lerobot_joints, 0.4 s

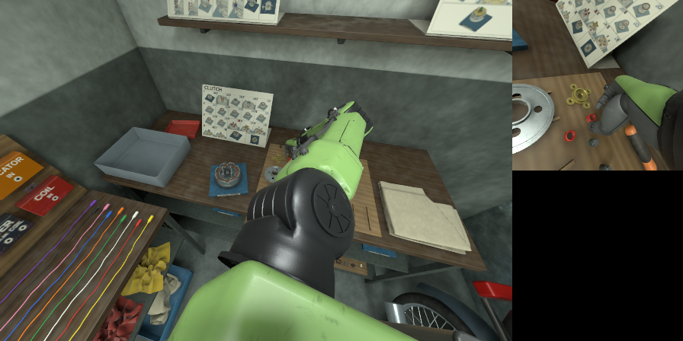R joints -58 75 56 12 112, 170 -723 51, -4 5 -100, 74 -67 -7, 17, tips 15 25 124, 15 69 126, 7 43 74, -10 40 66. Torso joints 840. Base. Head -66 52. Camera 81 -69 738, 25 -56 -79, -91 -41 0
{"j1.pos": -58.0, "j2.pos": 75.4, "j3.pos": 56.2, "j4.pos": 12.2, "j5.pos": 111.6, "grip.pos": 17, "thumb_x.pos": 14.7, "thumb_y.pos": 24.6, "thumb_z.pos": 124.4, "index_x.pos": 15.2, "index_y.pos": 69.2, "index_z.pos": 125.8, "middle_x.pos": 6.6, "middle_y.pos": 43.5, "middle_z.pos": 73.8, "ring_x.pos": -9.7, "ring_y.pos": 40.5, "ring_z.pos": 65.6, "t1.pos": 840.0, "forward.pos": 0.0, "left.pos": 0.0, "turn_left.pos": 0.0, "pan.pos": -66.0, "tilt.pos": 52.1}

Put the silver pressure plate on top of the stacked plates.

{"j1.pos": -55.7, "j2.pos": 75.4, "j3.pos": 51.8, "j4.pos": 25.6, "j5.pos": 97.8, "grip.pos": 32, "thumb_x.pos": 14.8, "thumb_y.pos": 15.4, "thumb_z.pos": 124.3, "index_x.pos": 15.2, "index_y.pos": 78.7, "index_z.pos": 125.8, "middle_x.pos": 5.8, "middle_y.pos": 43.4, "middle_z.pos": 73.6, "ring_x.pos": -9.8, "ring_y.pos": 40.6, "ring_z.pos": 65.1, "t1.pos": 838.8, "forward.pos": 0.0, "left.pos": 0.0, "turn_left.pos": 0.0, "pan.pos": -66.0, "tilt.pos": 52.1}
